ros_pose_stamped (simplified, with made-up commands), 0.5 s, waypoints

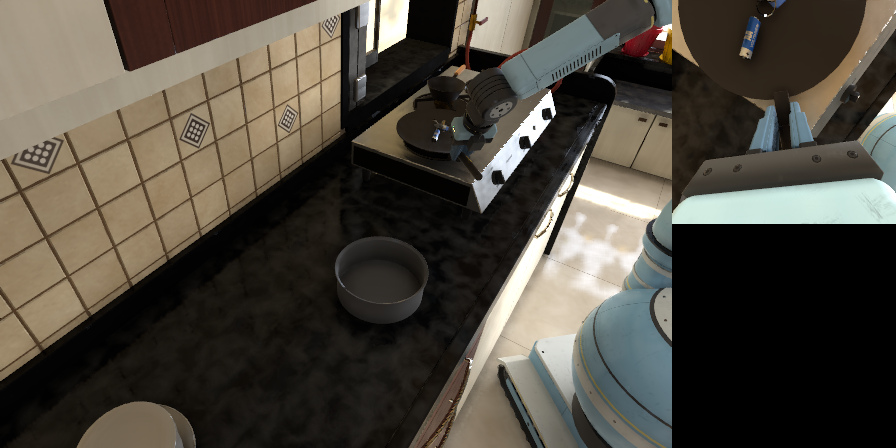R 378 574 201, 43 -1 -90, -3 -100 0, 20. Camera -563 1051 825, 75 -13 -65, -17 -99 0
pose: {position: {x: 0.3776, y: 0.5740, z: 0.2006}, orientation: {x: 0.975, y: -0.015, z: 0.222, w: 0.002}}
gripper: {position: 0.0200}

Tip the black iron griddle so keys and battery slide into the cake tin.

pose: {position: {x: 0.3848, y: 0.5202, z: 0.2025}, orientation: {x: 0.943, y: 0.154, z: 0.292, w: -0.048}}
gripper: {position: 0.0180}
